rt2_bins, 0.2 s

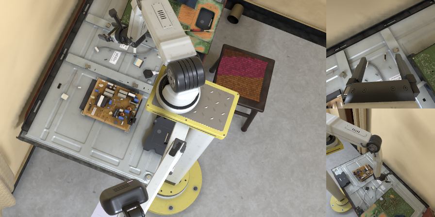R 459 -324 120, 70 -27 -66, -36 -93 0, 68. Camera 136 647 1963, 0 -37 -93, -93 -34 14

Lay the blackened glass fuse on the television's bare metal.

0 113 143 149 127 127 133 0
